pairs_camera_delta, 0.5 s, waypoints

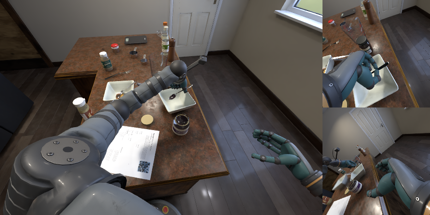R 333 126 446, -85 -18 50, 48 -67 56, 83, tips 15 -2 124, 21 96 125, 4 96 125, -12 97 122, -28 97 106. L 116 -88 664, 37 62 69, 27 64 -72, 0, tips 18 -37 106, 19 -53 108, 6 -44 68, -10 -41 61, -22 -40 55. Camera 1470, 0 -65 -76

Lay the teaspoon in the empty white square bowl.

R: position x=+0 y=+0 z=+0 grip=-1 thumb thumb_x=+0 thumb_y=+0 thumb_z=+0 index index_x=+0 index_y=+0 index_z=+0 middle middle_x=+0 middle_y=+0 middle_z=+0 ring ring_x=+0 ring_y=+1 ring_z=+0 little little_x=+0 little_y=+0 little_z=+0 | L: position x=+9 y=+32 z=+34 rotation rx=+0.1 ry=+0.0 rz=-0.2 grip=+1 thumb thumb_x=+1 thumb_y=-5 thumb_z=-3 index index_x=+0 index_y=+3 index_z=-1 middle middle_x=+0 middle_y=+0 middle_z=+0 ring ring_x=+0 ring_y=+0 ring_z=+0 little little_x=+1 little_y=+0 little_z=-1
